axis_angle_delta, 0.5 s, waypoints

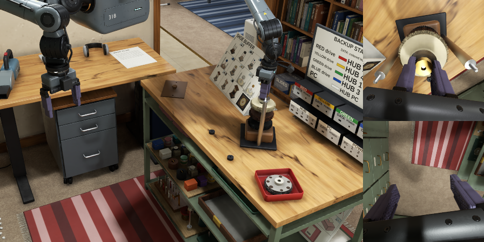R 300 -463 394, 0 0 -100, 0 100 0, 94. L 561 345 230, 0 0 -100, 27 -96 0, 30. Base. Camera 1340 -1090 1099, -55 64 -54, 74 67 3

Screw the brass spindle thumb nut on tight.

right position: 0.0 0.0 -0.1; rotation: 0.82 0.56 0.09 0.1
left position: 0.1 0.1 0.0; rotation: 0.00 0.00 -1.00 68.1; gripper: 0.1
base: 0.0 0.0 0.0
